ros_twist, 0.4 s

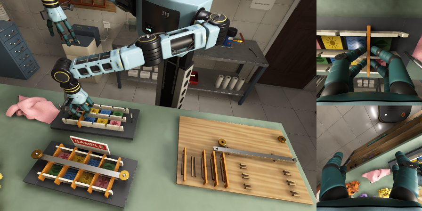R 383 -362 1096, 0 0 -100, 0 100 0, 112, tips 19 -66 131, 19 66 131, -19 66 131, -19 -66 131. L 541 -80 908, -1 3 -100, 52 -86 -3, 7, tips 19 11 131, 19 -13 131, -19 -12 131, -19 10 131. Base. Camera 734 432 1500, -56 -35 -75, -60 80 7

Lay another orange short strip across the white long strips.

right_twist: {linear: {x: 0.000, y: 0.000, z: 0.000}, angular: {x: 0.00, y: 0.00, z: 0.00}}
right_gripper: {position: 0.112}
right_thumb: {thumb_x: 0.000, thumb_y: 0.000, thumb_z: 0.000}
right_index: {index_x: 0.000, index_y: 0.000, index_z: 0.000}
right_middle: {middle_x: 0.000, middle_y: 0.000, middle_z: 0.000}
right_ring: {ring_x: 0.000, ring_y: 0.000, ring_z: 0.000}
left_twist: {linear: {x: -0.016, y: 0.058, z: 0.067}, angular: {x: 0.00, y: 0.00, z: 0.00}}
left_gripper: {position: 0.026}
left_thumb: {thumb_x: 0.000, thumb_y: 0.016, thumb_z: 0.000}
left_index: {index_x: 0.000, index_y: -0.010, index_z: 0.000}
left_middle: {middle_x: 0.000, middle_y: -0.010, middle_z: 0.000}
left_ring: {ring_x: 0.000, ring_y: 0.013, ring_z: 0.000}
cmd_vel: {linear: {x: 0.000, y: 0.000}, angular: {z: 0.000}}
